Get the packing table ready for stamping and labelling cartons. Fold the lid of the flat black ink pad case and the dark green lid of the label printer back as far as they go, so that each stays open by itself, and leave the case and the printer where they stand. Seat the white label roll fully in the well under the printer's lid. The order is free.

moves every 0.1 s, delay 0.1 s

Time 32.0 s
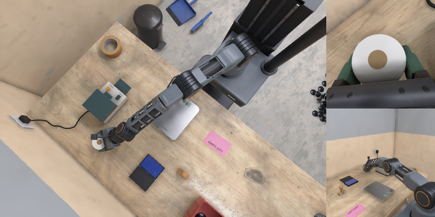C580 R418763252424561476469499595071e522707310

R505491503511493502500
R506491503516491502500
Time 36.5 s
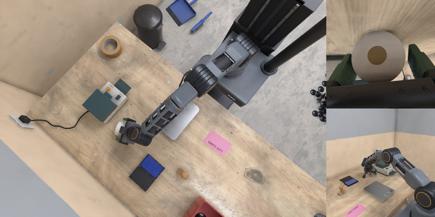C580 R446761267442580518469499405094e533685308

R499472501494500506500
R499464504490500509500
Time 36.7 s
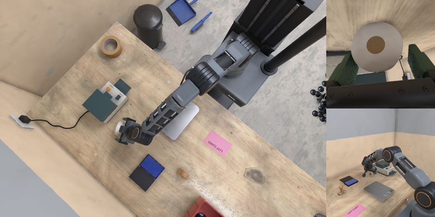C580 R446755268439578515469493405094e535680310

R499462509487500510484
R500464516484500510500
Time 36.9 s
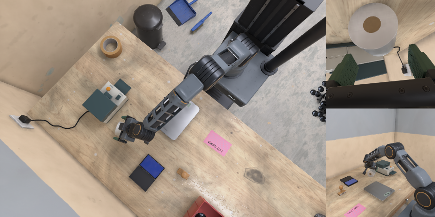C580 R446748269434575509470485406094e536676312

R500469522481500509469
R499475529479500507500
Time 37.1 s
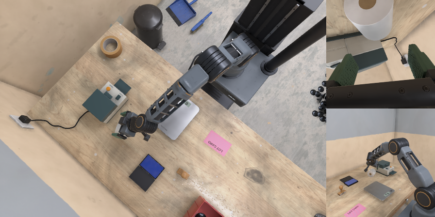C580 R446741273429570500471470409093e540669317

R499482533480501504460
R499488535480502500467
